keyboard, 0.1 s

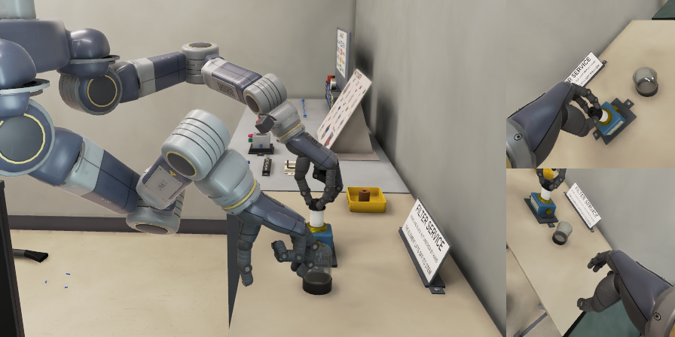R 28 367 707, 1 100 1, 92 -1 39, 66, tips 15 6 124, 24 87 125, 6 88 125, -10 40 66, -22 39 60. L 126 371 1021, -1 100 1, -95 -1 30, 10, tips 15 -34 123, 31 -57 123, 4 -60 124, -10 -42 56, -22 -42 51. Base. Camera 491, 0 28 96, 100 1 0

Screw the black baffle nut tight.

L> e7 x10 thumb 0 2 2 index 0 -1 1
